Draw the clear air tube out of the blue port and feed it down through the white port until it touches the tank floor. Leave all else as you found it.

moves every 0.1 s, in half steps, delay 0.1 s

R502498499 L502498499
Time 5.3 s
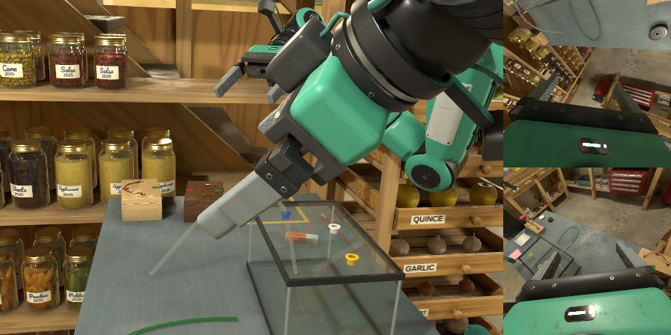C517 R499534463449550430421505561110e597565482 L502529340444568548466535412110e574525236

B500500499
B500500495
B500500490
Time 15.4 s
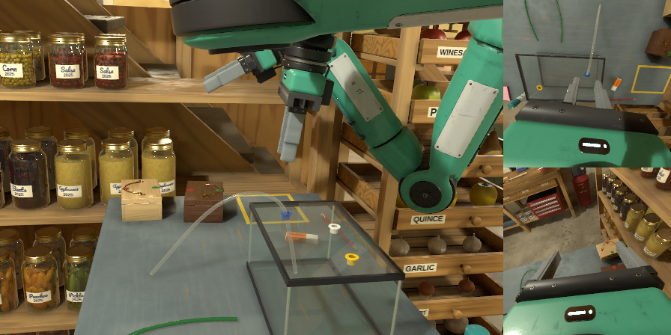C517 R482531476414550491492504600110e592572472 L519551427486599499495500600030e501493337

L490552500500500490500
L489558501502500488496e507536498
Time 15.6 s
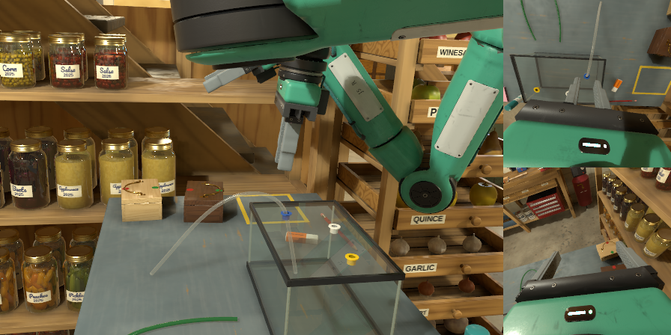C517 R482531476414550491492504600110e592572472 L518555427489599499495500600027e502495336

L492556501502500491500e507532498
L496546499501500496497e506524499
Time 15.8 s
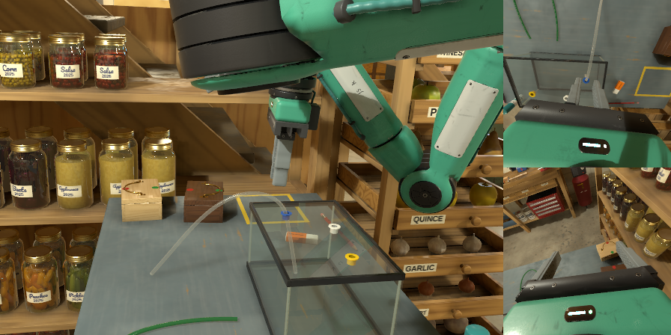C517 R482531476414550491492504600110e592572472 L516562428493600500495500600023e502499336

L500536497
L501528498
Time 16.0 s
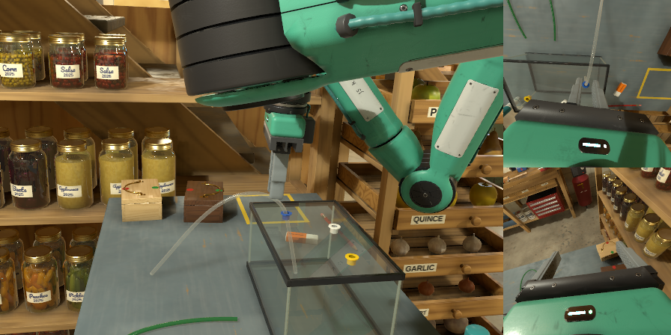C517 R482531476414550491492504600110e592572472 L516567428495600499495500600020e503502336

hold
L501504498
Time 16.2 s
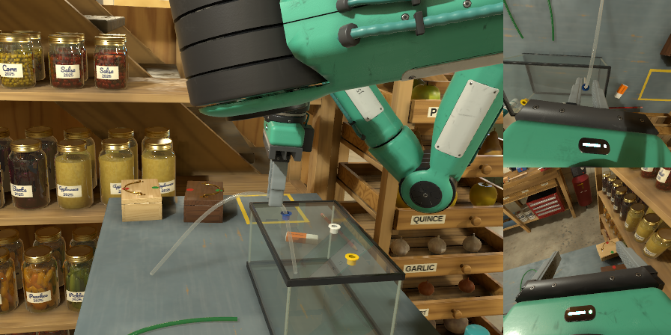C517 R482531476414550491492504600110e592572472 L516570428495600500495500600020e504503336

L501498498
hold
L503498497500500500480
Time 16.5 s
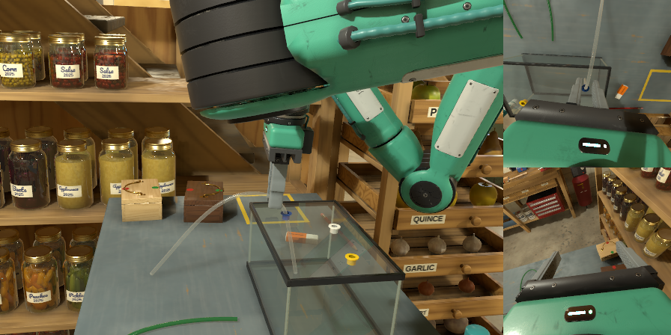C517 R482531476414550491492504600110e592572472 L516570428495600500495500600020e504504336

hold
hold
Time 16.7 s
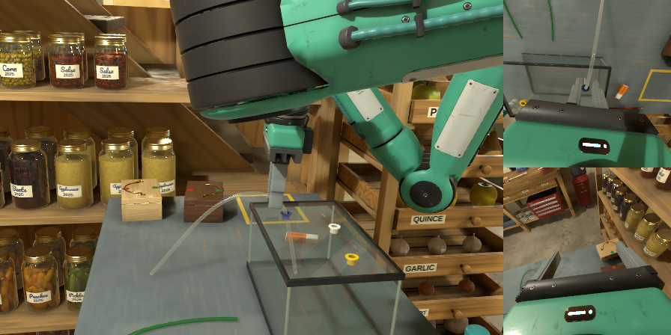C517 R482531476414550491492504600110e592572472 L516570428495600500495500600009e504504336

hold
hold
L503492500501500506500
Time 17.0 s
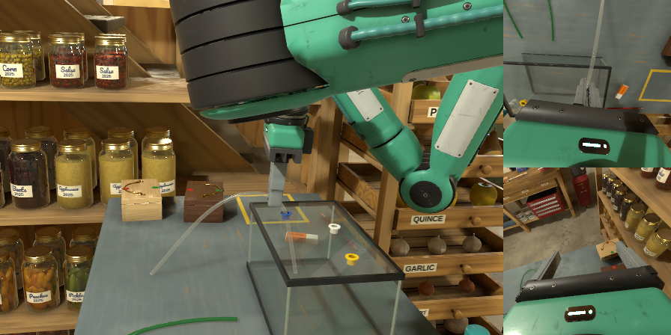C517 R482531476414550491492504600110e592572472 L516570428495600500495500600005e504504336

L504484498500498510500
L506478499500498516500
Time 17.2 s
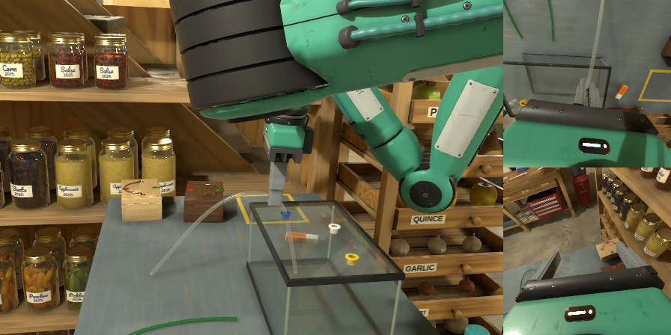C517 R482531476414550491492504600110e592572472 L516570428494600500495500600005e504504336

L506472499499500520500
L507466498498500524500
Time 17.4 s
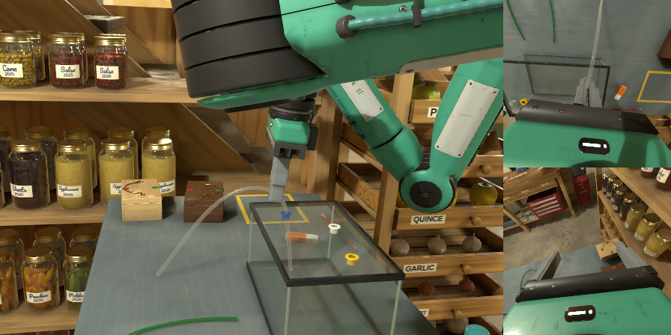C517 R482531476414550491492504600110e592572472 L516568428488599500494500600005e503502337

L507460498496500527500
L508456499497500529500
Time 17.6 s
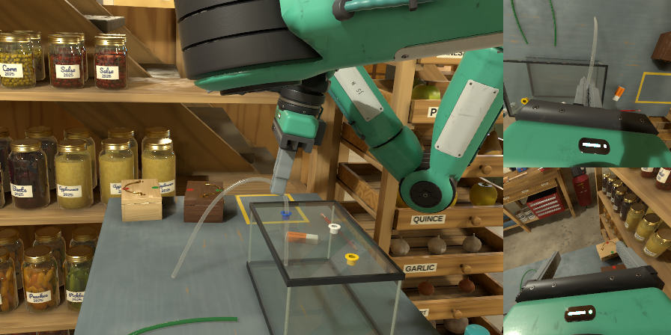C517 R482531476414550491492504600110e592572472 L516564428480598499494499600005e503499338

L508450499497500529500e498454524
L507438498498500522500e498450519
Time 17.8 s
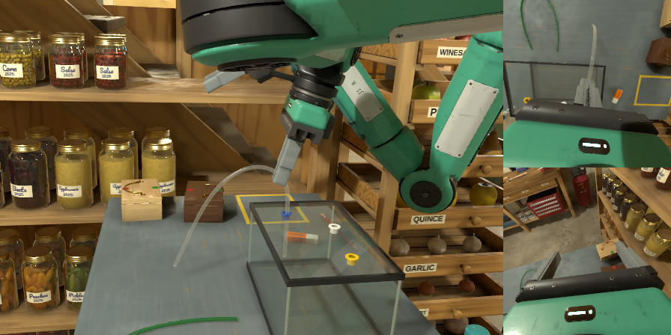C517 R482531476414550491492504600110e592572472 L517560428469595499495500600005e503495341

L504428498497500513500e499454514
L504422498499500507500e498456506
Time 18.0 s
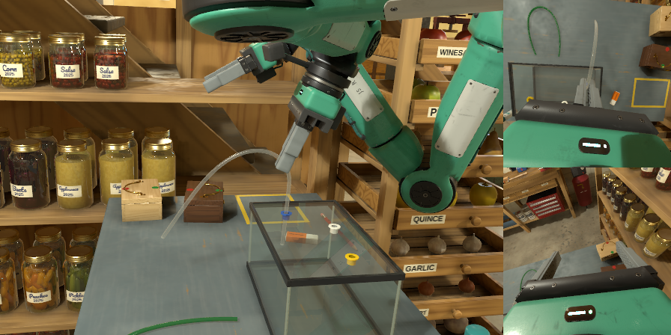C517 R482531476414550491492504600110e592572472 L518554428461592498495500600005e503489343

L507424498499500504500e497456503
L523440490499500504500
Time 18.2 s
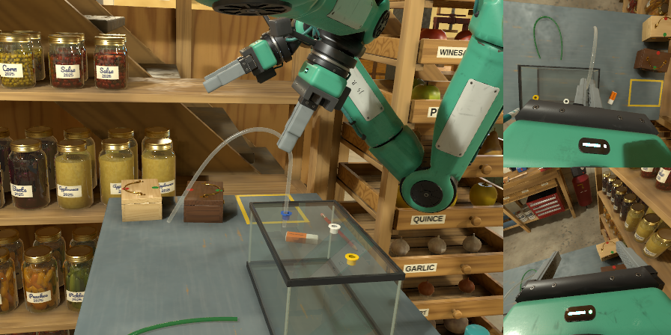C517 R482531476414550491492504600110e592572472 L518546428459591498495500600005e502485344

L541462484
L554482482e502486510
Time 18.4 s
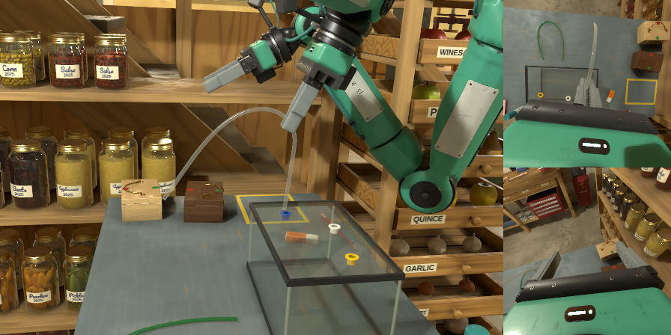C517 R482531476414550491492504600110e592572472 L520539427457590498495500600005e502481345

L560494479e504466514
L559502478e504470514
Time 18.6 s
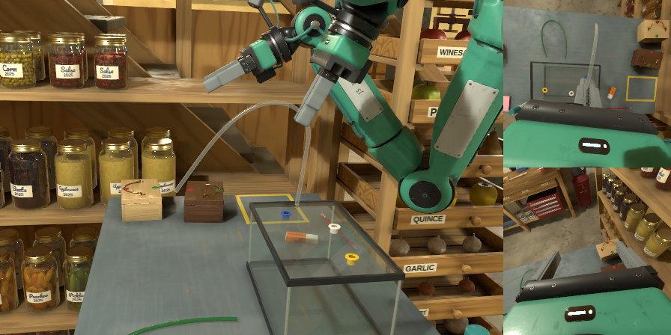C517 R482531476414550491492504600110e592572472 L525537425457590498495500600005e503479345

L552504480
L540502486
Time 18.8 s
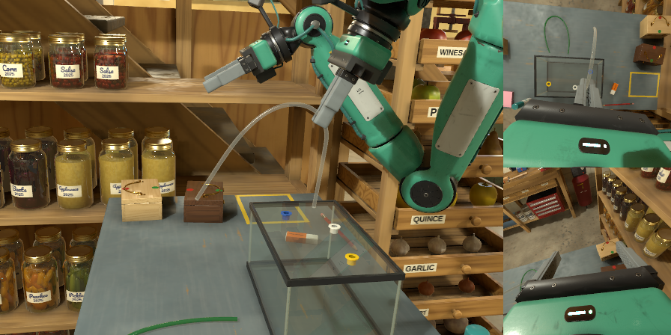C517 R482531476414550491492504600110e592572472 L531537423456590498495500600005e503475347

L530500488
hold
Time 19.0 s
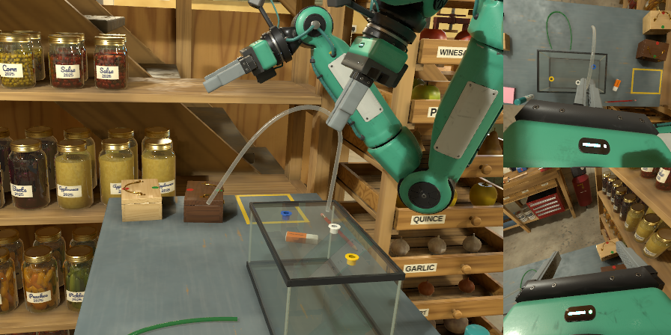C517 R482531476414550491492504600110e591573472 L535537422457590498495500600005e504476348

L508498496
hold
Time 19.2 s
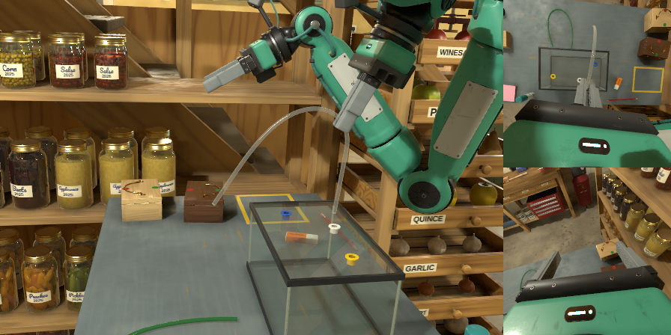C517 R482531476414550491492504600110e591573472 L537538421457590498495500600005e504476349

hold
hold
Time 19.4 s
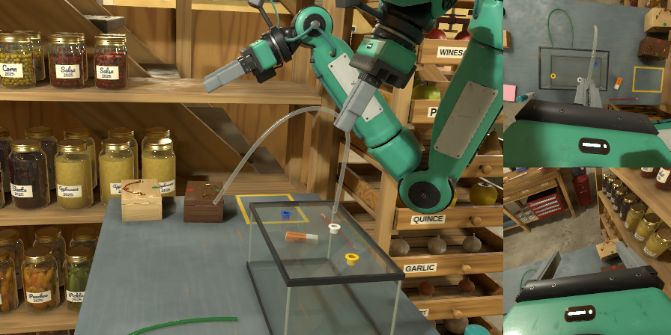C517 R482531476414550491492504600110e591573472 L537538421457590498495500600005e504476349

hold
hold
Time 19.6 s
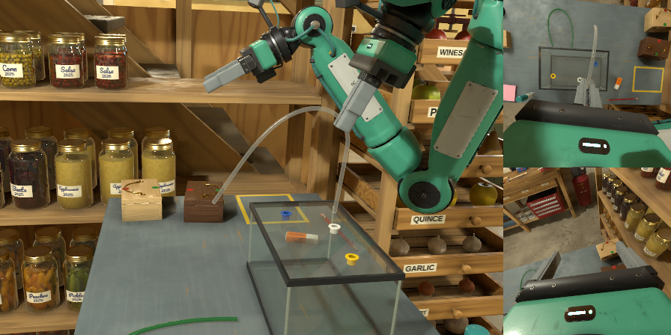C517 R482531476414550491492504600110e591573472 L537538421457590498495500600005e504476349

hold
L503500497
L503502493
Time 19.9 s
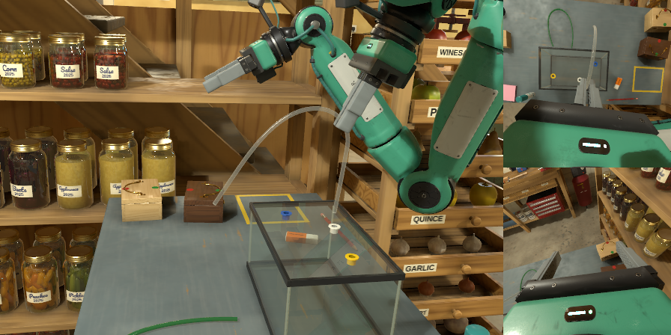C517 R482531476414550491492504600110e591573472 L537538421457590498495500600005e504476349

L504504488
L504504485
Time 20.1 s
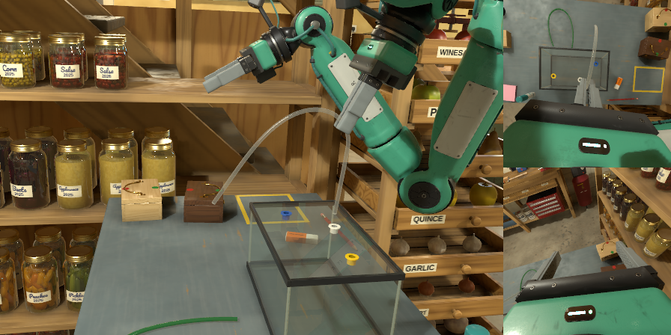C517 R482531476414550491492504600110e591573472 L537538420457590498495500600005e504477349

L504504485
L506504487
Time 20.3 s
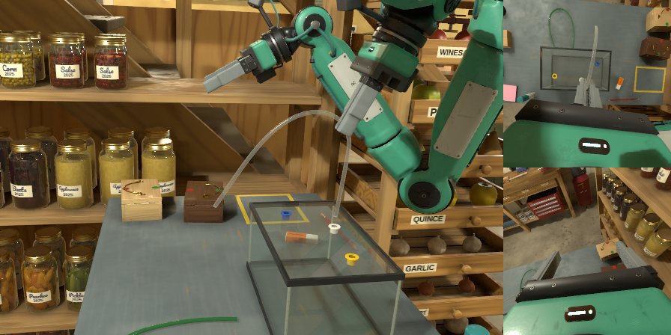C517 R482531476414550491492504600110e591573472 L537539419457590498495500600005e503477348

L506504487
hold
